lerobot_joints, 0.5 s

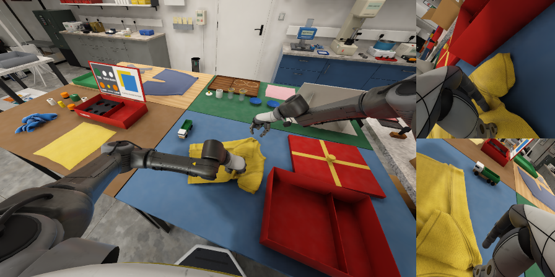R joints 93 47 -133 73 8 31 83, 723 -174 91, 0 -1 -100, 34 94 0, 18, tips 15 27 134, 16 75 136, 7 47 79, -11 43 72. L joints 50 33 -77 117 36 -54 8, 507 -62 16, 25 1 -97, -8 100 -1, 10, tips 16 -32 134, 17 -70 135, 7 -47 78, -11 -44 70. Torso joints 746. Base. Head 9 46. Camera 136 12 626, 69 10 -72, 15 -99 0
{"right_j1.pos": 93.4, "right_j2.pos": 46.7, "right_j3.pos": -133.0, "right_j4.pos": 72.7, "right_j5.pos": 7.8, "right_j6.pos": 30.9, "right_j7.pos": 82.5, "right_grip.pos": 17, "right_thumb_x.pos": 14.6, "right_thumb_y.pos": 26.8, "right_thumb_z.pos": 134.2, "right_index_x.pos": 16.3, "right_index_y.pos": 74.6, "right_index_z.pos": 135.5, "right_middle_x.pos": 6.8, "right_middle_y.pos": 46.8, "right_middle_z.pos": 78.7, "right_ring_x.pos": -10.6, "right_ring_y.pos": 43.2, "right_ring_z.pos": 71.6, "left_j1.pos": 50.4, "left_j2.pos": 33.0, "left_j3.pos": -77.0, "left_j4.pos": 117.2, "left_j5.pos": 35.5, "left_j6.pos": -53.8, "left_j7.pos": 7.9, "left_grip.pos": 10, "left_thumb_x.pos": 15.6, "left_thumb_y.pos": -32.2, "left_thumb_z.pos": 133.9, "left_index_x.pos": 16.6, "left_index_y.pos": -70.1, "left_index_z.pos": 134.6, "left_middle_x.pos": 7.1, "left_middle_y.pos": -46.7, "left_middle_z.pos": 78.1, "left_ring_x.pos": -10.7, "left_ring_y.pos": -43.9, "left_ring_z.pos": 69.8, "t1.pos": 745.8, "forward.pos": 0.0, "left.pos": 0.0, "turn_left.pos": 0.0, "pan.pos": 8.5, "tilt.pos": 45.8}

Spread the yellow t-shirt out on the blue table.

{"right_j1.pos": 94.9, "right_j2.pos": 50.9, "right_j3.pos": -130.8, "right_j4.pos": 77.2, "right_j5.pos": 1.4, "right_j6.pos": 30.0, "right_j7.pos": 88.0, "right_grip.pos": 16, "right_thumb_x.pos": 14.7, "right_thumb_y.pos": 28.0, "right_thumb_z.pos": 134.0, "right_index_x.pos": 15.8, "right_index_y.pos": 74.1, "right_index_z.pos": 135.2, "right_middle_x.pos": 6.7, "right_middle_y.pos": 46.9, "right_middle_z.pos": 80.1, "right_ring_x.pos": -10.6, "right_ring_y.pos": 43.2, "right_ring_z.pos": 71.7, "left_j1.pos": 50.3, "left_j2.pos": 32.8, "left_j3.pos": -77.2, "left_j4.pos": 116.6, "left_j5.pos": 35.7, "left_j6.pos": -53.5, "left_j7.pos": 7.6, "left_grip.pos": 11, "left_thumb_x.pos": 14.9, "left_thumb_y.pos": -31.4, "left_thumb_z.pos": 133.7, "left_index_x.pos": 16.7, "left_index_y.pos": -71.1, "left_index_z.pos": 135.0, "left_middle_x.pos": 7.1, "left_middle_y.pos": -46.6, "left_middle_z.pos": 79.1, "left_ring_x.pos": -10.7, "left_ring_y.pos": -44.1, "left_ring_z.pos": 70.0, "t1.pos": 745.7, "forward.pos": 0.2, "left.pos": -0.1, "turn_left.pos": 0.0, "pan.pos": 8.5, "tilt.pos": 45.8}
